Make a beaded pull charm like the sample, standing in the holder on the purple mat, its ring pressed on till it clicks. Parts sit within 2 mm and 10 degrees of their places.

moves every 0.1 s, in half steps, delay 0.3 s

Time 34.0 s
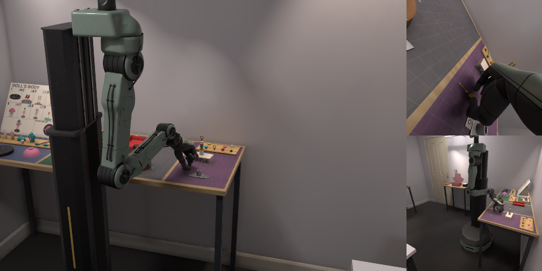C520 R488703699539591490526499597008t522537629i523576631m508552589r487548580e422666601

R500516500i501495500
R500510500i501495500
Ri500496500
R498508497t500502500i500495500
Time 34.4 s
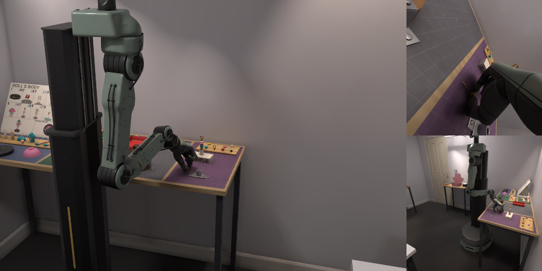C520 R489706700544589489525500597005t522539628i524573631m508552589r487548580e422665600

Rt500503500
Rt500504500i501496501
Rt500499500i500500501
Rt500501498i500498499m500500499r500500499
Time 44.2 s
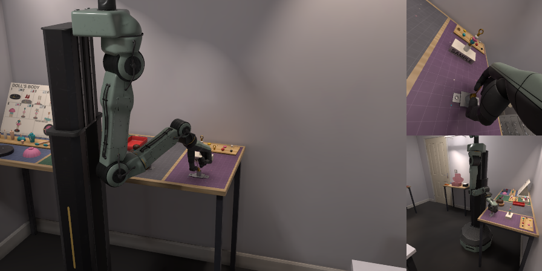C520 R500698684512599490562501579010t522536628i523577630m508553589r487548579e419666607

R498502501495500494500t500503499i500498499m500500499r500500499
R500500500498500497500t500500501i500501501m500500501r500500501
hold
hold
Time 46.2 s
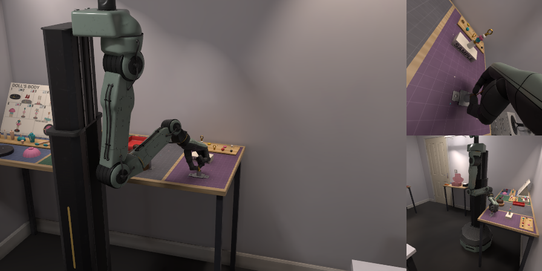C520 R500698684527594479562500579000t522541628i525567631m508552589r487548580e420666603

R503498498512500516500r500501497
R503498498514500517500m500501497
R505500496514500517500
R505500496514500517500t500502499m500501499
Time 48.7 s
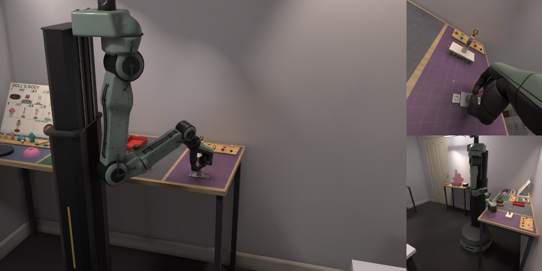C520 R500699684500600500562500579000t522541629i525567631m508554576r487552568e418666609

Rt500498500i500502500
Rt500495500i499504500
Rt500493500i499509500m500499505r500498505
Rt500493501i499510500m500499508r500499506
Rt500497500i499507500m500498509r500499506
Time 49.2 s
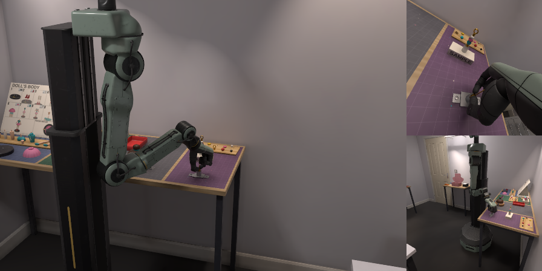C520 R500699684500600500562500579003t522539629i525569631m508554577r487552568e418666609

Rm500500507r500499506
Rr500498505
Rm500501503r500499504
hold
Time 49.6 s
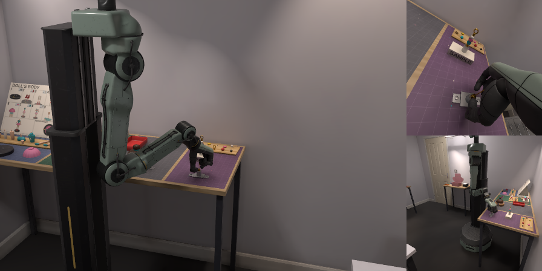C520 R500699684500600500562500579013t522533629i523579631m508552586r487550574e418666609

Rm500500501r500500501
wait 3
R500482500
R500460500
R500438500
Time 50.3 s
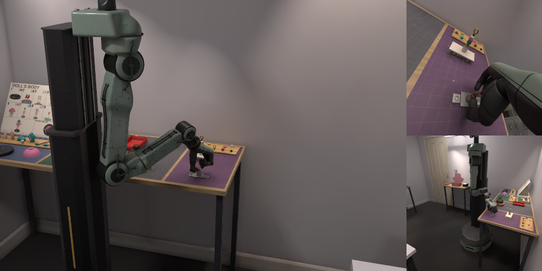C520 R500699684500600500562500579013t522533629i523579631m508553589r487549579e418666609

R504426505
R518436526498494501500
R534460553498486501500
R548488574500480503500
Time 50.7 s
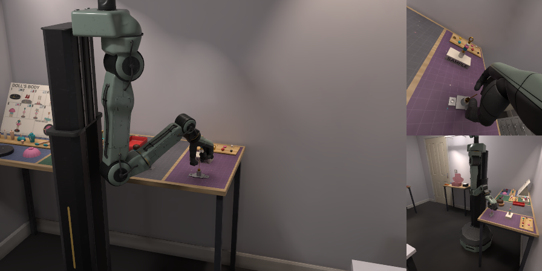C520 R500689684501600500562499579013t522533629i523579631m508553589r487548579e420667611

R557506585501476502500
R556512588502476499500
R550514590502476499500
R541514595502474499500
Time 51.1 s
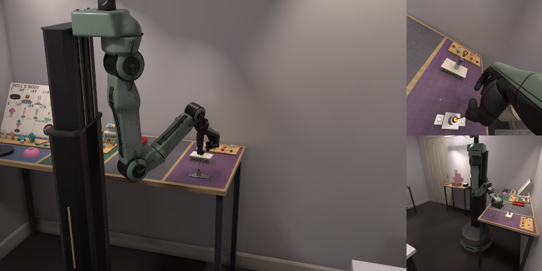C520 R509682696500600500552501585013t522533629i523579631m508553589r487548579e435668622

R533516601502474499500
R517516603502474499500
R505516603502474499500
R492516603503474500500
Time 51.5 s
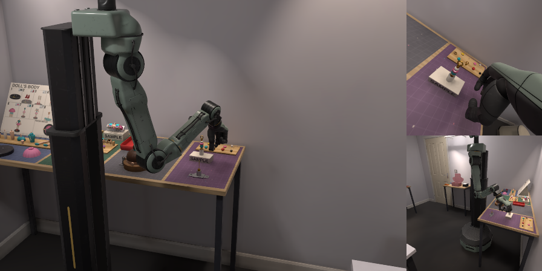C520 R519685717500600499535501594013t522533629i523579631m508553589r487548579e452664635

R479516603503476500500
R471516602503476500500
R468516599503476498500
R469516590503478498500
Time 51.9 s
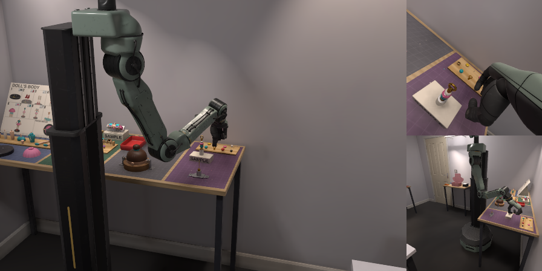C520 R520688737500600499518501598013t522533629i523579631m508553589r487548579e462658649

R472520575503480500500
R483526549503488500500
R490528526
R495522509
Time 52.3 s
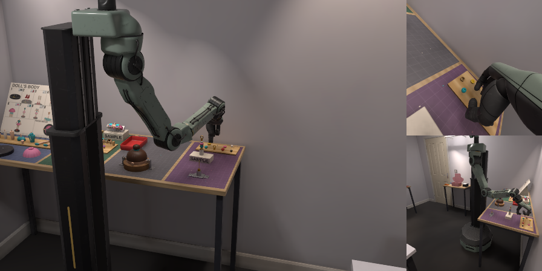C520 R513692760500600499498501600013t522533629i523579631m508553589r487548579e466651662

R498512501
R499506498
R500502500
hold
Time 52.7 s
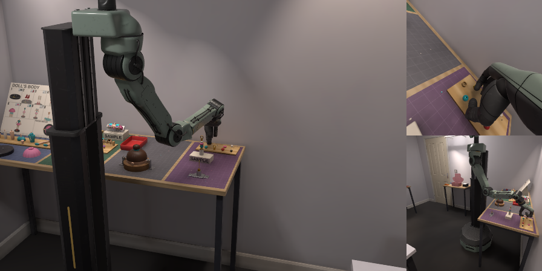C520 R511697766500600500494500600013t522533629i523579631m508553589r487548579e467649667

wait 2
R493514498
R489526496
R490532497
R494530499t500502500i500498500
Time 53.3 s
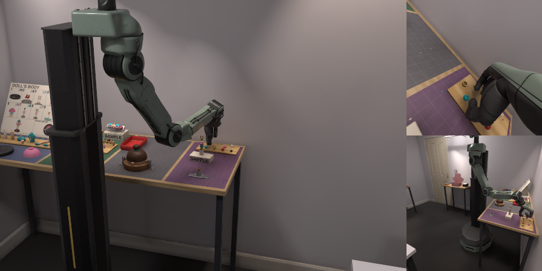C520 R511697766500600500495500600013t522533629i523579631m508553589r487548579e467649666

R496526498t500505500i501495500
R499518498t500508500i501495500
Rt500509500i501495500
Rt500497500i500495500
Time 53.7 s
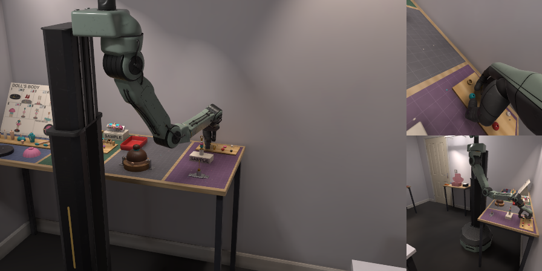C520 R509704765500600500495500600013t522533629i523579631m508553589r487548579e465650665

Ri500495500
Ri500495500
R500506500i500496501
Ri500496501
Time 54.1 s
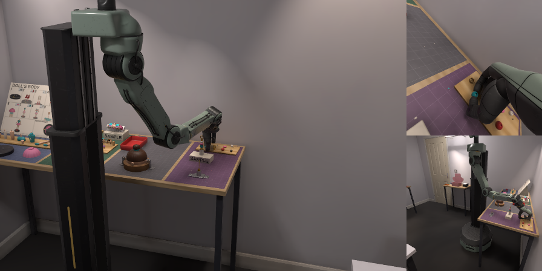C520 R509705765500600501495499600005t522538629i524573630m508553589r487548579e465650665

Ri500496501
Ri501495500
R499508496i501495500
Rt500501499i500499499
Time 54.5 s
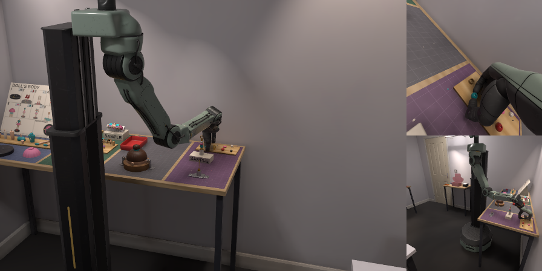C520 R509705766500600501495499600008t522533629i524569631m508553589r487548579e465650665

Rt500504499i500498499m500500499r500500499
Rt501506498i501496498m500500496r500500496
Rt501506498i501495498
Rt501505498i501494498m500500496r500500496
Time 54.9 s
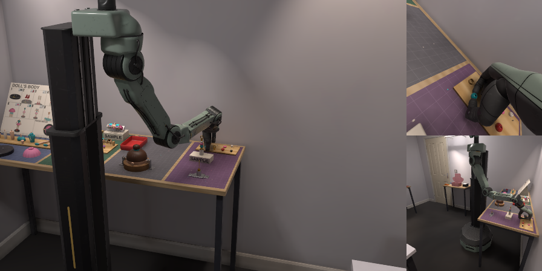C520 R509705766500600501495499600007t522533629i525566631m508553589r487548579e465650665

Rt500504498m500500496r500500497
Rm500500496r500500497
Rm500500496r500501497
hold
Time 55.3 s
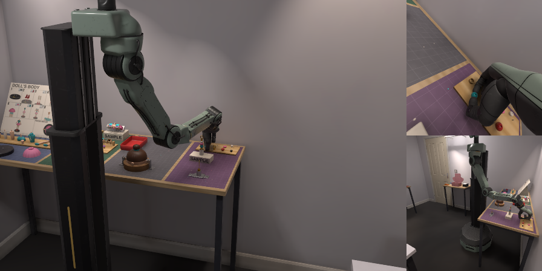C520 R509705765500600501495499600004t523537628i525567630m508553586r487549576e465650665

R500504497m500500496r500501497
R500488497
R501468494m500500497r500501497
R506446482i501493496m500501498
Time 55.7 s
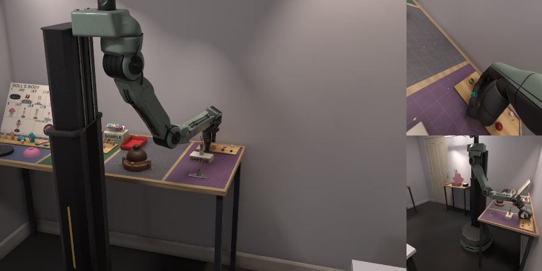C520 R509705765500600501495499600004t522537629i525567630m508553581r487549572e465650665

R513436465500504500500
R525450437500510500500m500501499r500501499
R535472412498514501500
R538482402498514501500
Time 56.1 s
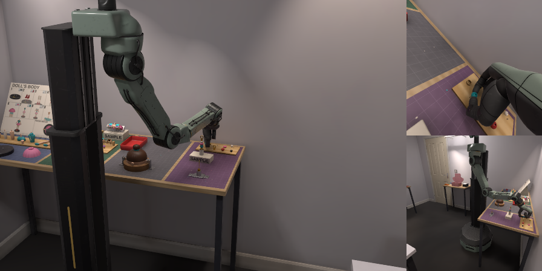C520 R509699764500600500495500600004t522537628i525567631m508553577r487550569e465651664

R536482400498514501500
R529482398498514501500
R520482396498516501500
R504482395497516500500
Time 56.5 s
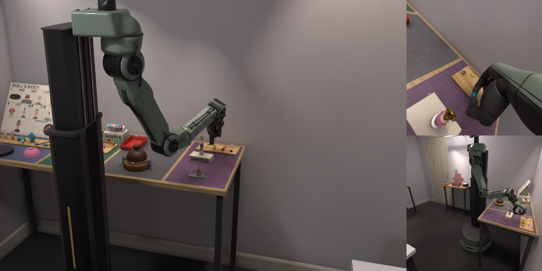C520 R516690746500600501504499600004t522537628i524567631m508554576r487551568e464656654

R491482395497516500500
R478482398498516501500
R468482401498514501500
R456482402498514501500
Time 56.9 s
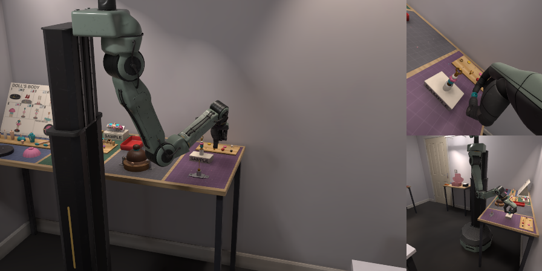C520 R520686724500600501515499599004t522537628i524567631m508554576r487551568e459661642

R450484407498514501500
R448486414497514502500
R454488422496512501500
R467498442497510500500
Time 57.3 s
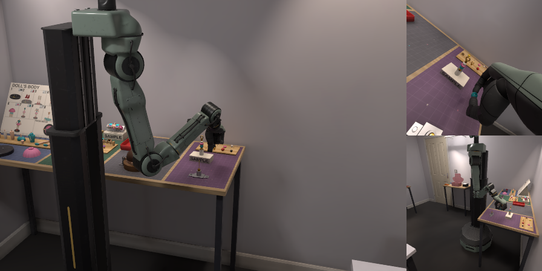C520 R513682702500600501527499596004t522537628i524567631m508554576r487551568e447666629

R479508463498506501500
R488510481
R495508494
R500506500
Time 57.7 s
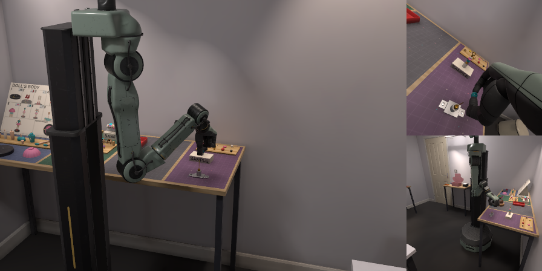C520 R504680685501600501536499593004t522537628i524567631m508554576r487551568e433668620

hold
hold
hold
hold
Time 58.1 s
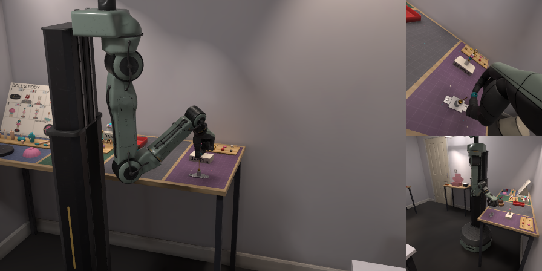C520 R502682683500600500536500593004t522537628i524567631m508554576r487551568e430668618

R497510502
R492520506
R494522505
R497520502
R500516500
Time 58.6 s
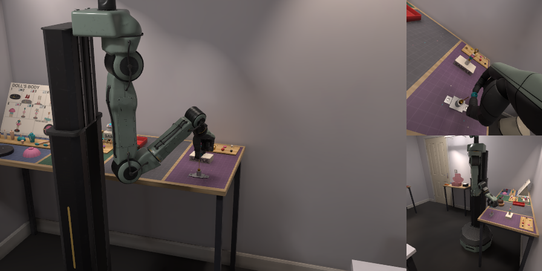C520 R502683683500600500536500593004t522537628i524567631m508554576r487551568e430668618

R502514499
R500518500
R500524500
R500528500
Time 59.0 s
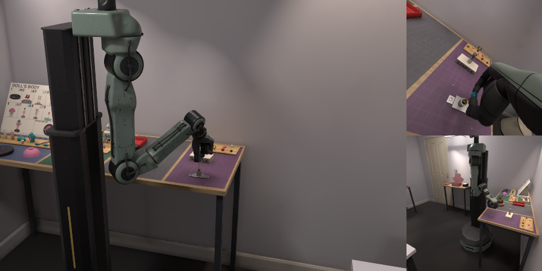C520 R501687684500600500536500593004t522537628i524567631m508554576r487551568e427668616

R500530500
R499528498
R499522498
R500514500
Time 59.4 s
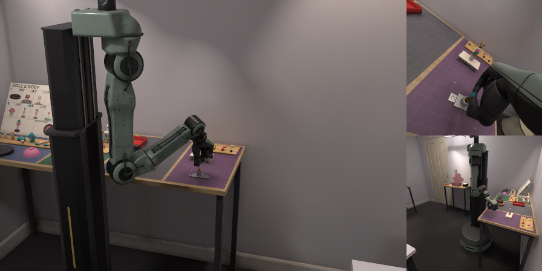C520 R501693684500600500536500593004t522537628i524567631m508554576r487551568e425668615

hold
hold
hold
hold
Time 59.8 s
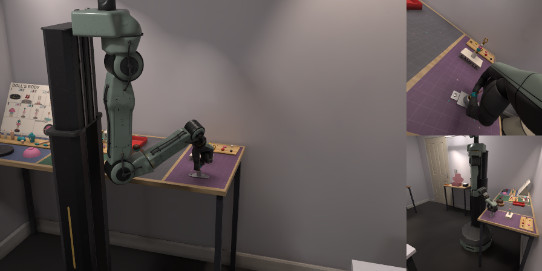C520 R501697684500600500536500593004t522537628i524567631m508554576r487551568e424667614

hold
hold
R500502500t500501499i501496498
Rt499500500i500499500
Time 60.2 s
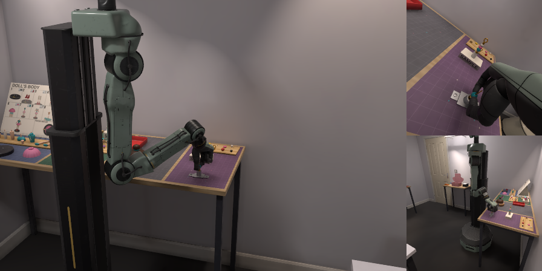C520 R501697684500600500536500593004t522537628i524567631m508554576r487551568e424667614

R500502500t500499500i500501500
hold
Rt500499499i500501499
Rt500498500
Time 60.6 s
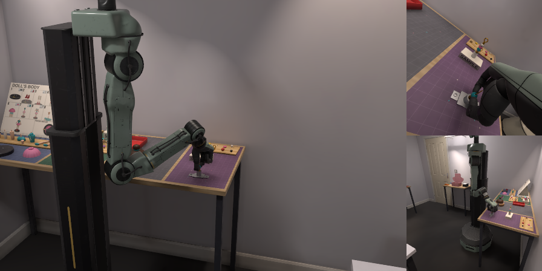C520 R501697684500600500536500593005t522537629i524568632m508554576r487551568e423667614

Rt500495500i499505500m500500501r500500501
Rt500491500i498512499m500499506r500498505
Rt500495500i499510500m500498509r500499506
Rt500499500m500498509r500499506
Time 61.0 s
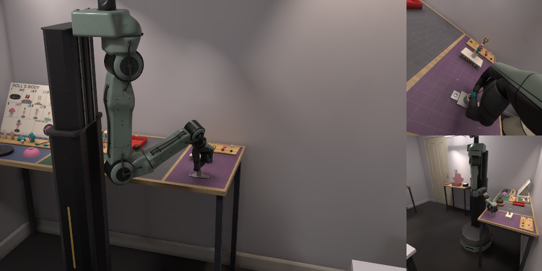C520 R501697684500600500536500593008t522535628i524569631m508554576r487551568e423667614

R500498500t500503500i500501500m500500507r500499506
R500482500t500504500m500500505r500499506
R500460500r500499504
R500436500t500502500r500499502
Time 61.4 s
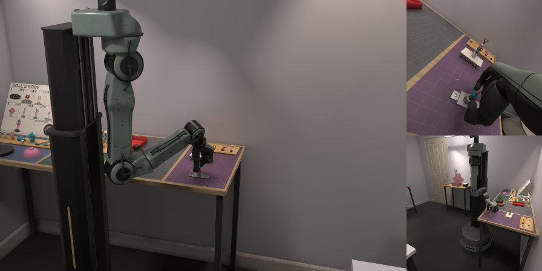C520 R501697684500600500536500593017t522529629i523580631m508552585r487550574e423667614

R505426506
R520444535500504500500r500500501
R537472567498508501500
R545496587500510503500
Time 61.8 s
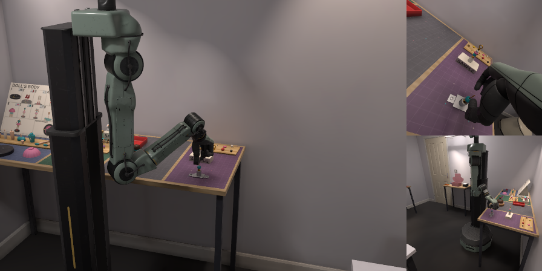C520 R501687684501600500536499593014t522533629i523580630m508552589r487548579e426668616

R550510593501512502500
R550514593502512499500
R547514593502512499500
R544514595502510499500
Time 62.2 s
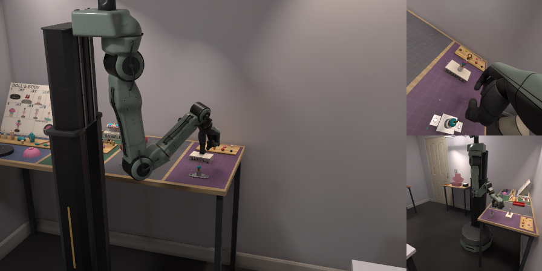C520 R509682699499600500542501591014t522533629i523580630m508552589r487549580e440667624

R542514596502510499500
R541516598503512498500
R539516599503512498500
R535514600500512497500
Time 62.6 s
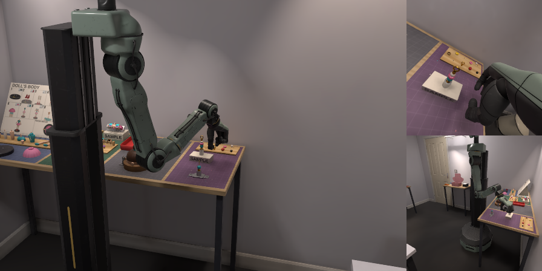C520 R520685720499600499550501587014t522533629i523580630m508552589r487549580e451664637

R531514601500512497500
R531516601503512498500
R529516599503512498500
R526516591503510498500
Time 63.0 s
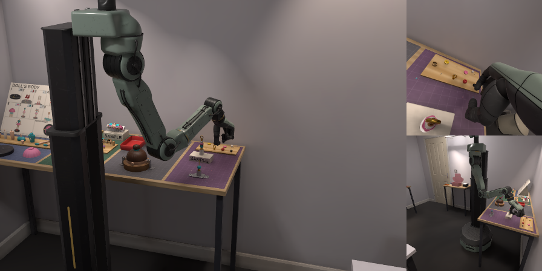C520 R528688742499600499557502582014t522533629i523580630m508552589r487549580e460658651

R520520578502508499500
R515526552502506499500
R508528527
R503524508
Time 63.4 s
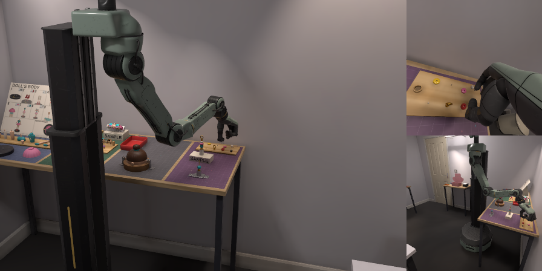C520 R534692763499600499564501577014t522533629i523580630m508552589r487549580e467648667

R502514499
hold
hold
hold
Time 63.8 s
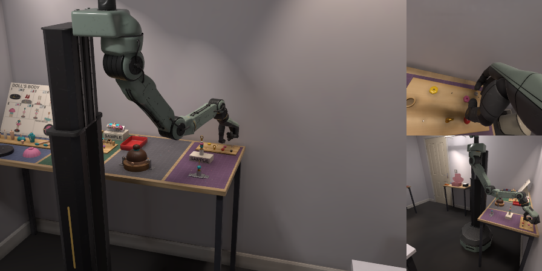C520 R535696769499600499565501576014t522533629i523580630m508552589r487549580e470643673

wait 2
R496514501
R492526503
R492532503
R495530504t500501500i500498500
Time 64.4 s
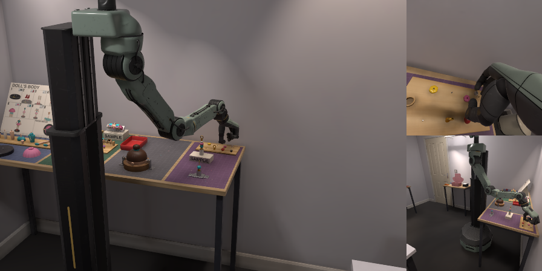C520 R535697769500600500565500576014t522533629i523580630m508552589r487549580e470644672

R498524501t500505500i500495500
R500516500t500508500i501492500
R500508500t500510500i501495500
Ri500495500
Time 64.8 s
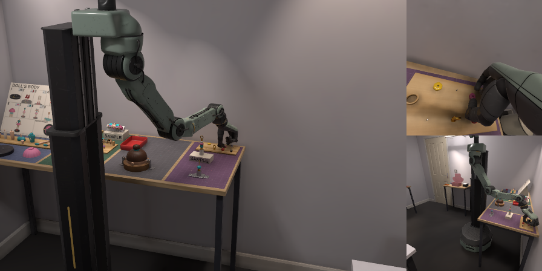C520 R534704769500600500565500576014t522533629i523580630m508552589r487549580e469644673

Rt500497500i500500501
Rt500495499i500498499r500500499
Rt501497498i501496498m500500497r500500496
Rt500504498i501492498m500500496
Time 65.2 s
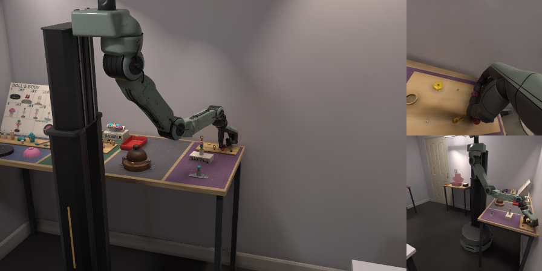C520 R534705770500600500565500576002t522541629i524574630m508552589r487549580e469644673

Rt501505498r500500496
Rm500500496r500500497
Ri501495498m500500496r500500497
Rt500504499m500500496r500500497
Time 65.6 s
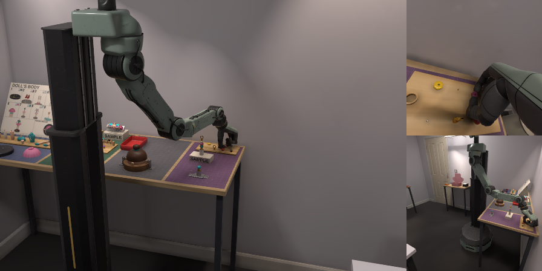C520 R534705770500600500565500576004t522538628i524572629m508552587r487549577e469644673

Ri501494498m500500496r500501497
Rm500500496r500501497
R498496497t500505499r500501497
R498480497m500501497r500501497
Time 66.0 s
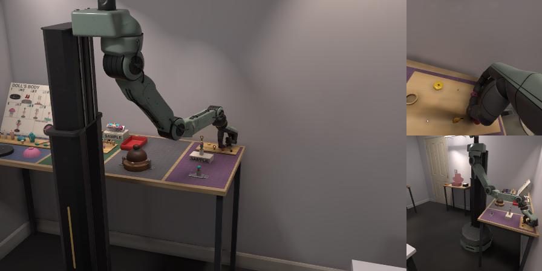C520 R534705770500600500565500576003t523539627i524571630m508552583r487549574e469644673

R498456494
R495438481
R489444457500496500500t500505498m500501499r500501499
R483462430500492500500
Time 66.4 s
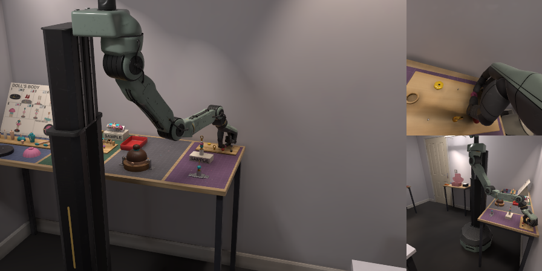C520 R534703769500600500565500576003t523539628i524570630m508552578r487550569e469644672

R478480410498490501500
R476484404498488501500
R476484404498488501500
R473484404498490501500
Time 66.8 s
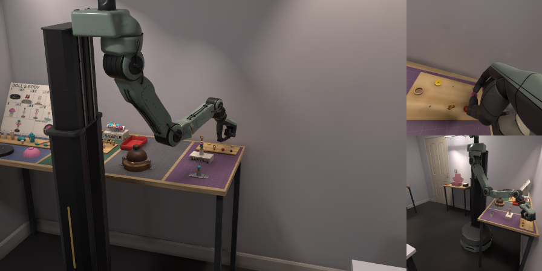C520 R532692760501600500563499578004t522539628i524570631m508554576r487551568e466650665

R472486403498490501500
R470486404498488501500
R467484406498488501500
R464484406497490502500
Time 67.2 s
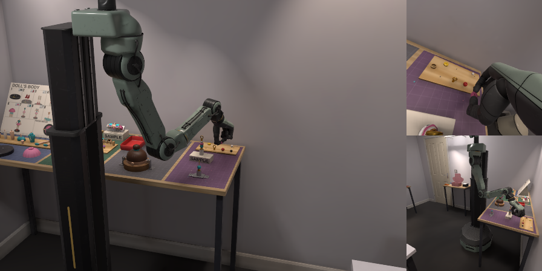C520 R526688739501600501557499582004t522539628i524570631m508554576r487551568e459659650

R463486407497490502500
R460486410498488501500
R457484409498488501500
R457484409498490501500
